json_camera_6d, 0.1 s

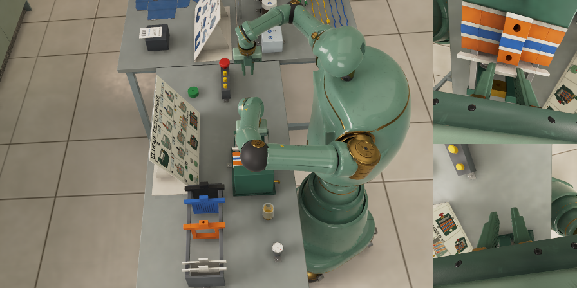R 131 -301 1852, 8 57 82, 100 -6 -6, 20. L 137 -3 1709, 8 58 81, -100 5 7, 31. Base. Camera 1584, -7 -58 -81
{"right": {"position": [0.131, -0.301, 1.852], "rotation": [-0.021, -0.820, 0.572, 0.996, -0.064, -0.055], "gripper": 0.020}, "left": {"position": [0.137, -0.003, 1.709], "rotation": [0.003, 0.815, -0.579, -0.997, 0.051, 0.065], "gripper": 0.031}, "base": [0.000, 0.000, 0.000]}

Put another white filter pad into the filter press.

{"right": {"position": [0.132, -0.301, 1.852], "rotation": [-0.021, -0.820, 0.572, 0.996, -0.064, -0.055], "gripper": 0.020}, "left": {"position": [0.138, 0.007, 1.723], "rotation": [0.005, 0.817, -0.577, -0.997, 0.049, 0.061], "gripper": 0.000}, "base": [0.000, 0.000, 0.000]}
